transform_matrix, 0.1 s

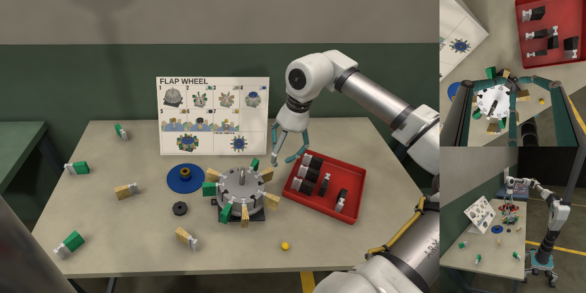R 534 -301 177, 6 4 -100, -94 -33 -7, 33, tips 0 -23 200, 20 11 200, -20 11 199. Base. Camera -2 -86 752, 72 -4 -69, -5 -100 1
matrix: 0.336 -0.940 0.060 0.534 -0.942 -0.334 0.036 -0.301 -0.014 -0.069 -0.998 0.177; gripper: 0.033; thumb: 0.000 -0.023 0.200; index: 0.020 0.011 0.200; middle: -0.020 0.011 0.199
base: 0.000 0.000 0.000

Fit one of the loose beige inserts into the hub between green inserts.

matrix: 0.424 -0.903 0.064 0.506 -0.905 -0.422 0.052 -0.246 -0.020 -0.080 -0.997 0.197; middle: -0.020 0.012 0.199
